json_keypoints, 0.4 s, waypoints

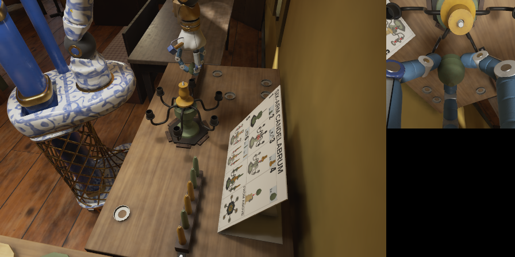R 397 -293 1053, 1 0 -100, 8 100 0, 27, tips 0 -21 145, 19 11 146, -18 10 145. Base. Camera 111 -998 1551, 24 64 -72, 91 -40 -5
{"arm": {"points": [395.4, -292.6, 1173.0, 394.9, -316.0, 1053.0, 398.6, -269.5, 1053.0], "thumb": [0.0, -21.4, 145.3], "index": [19.1, 11.1, 145.6], "middle": [-18.0, 10.0, 145.3]}, "base": [0.0, 0.0, 0.000]}

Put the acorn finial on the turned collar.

{"arm": {"points": [364.6, -292.0, 1168.7, 366.0, -308.1, 1048.8, 362.8, -276.3, 1048.7], "thumb": [0.0, -11.0, 140.8], "index": [4.6, 2.9, 138.4], "middle": [-4.1, 3.2, 139.0]}}
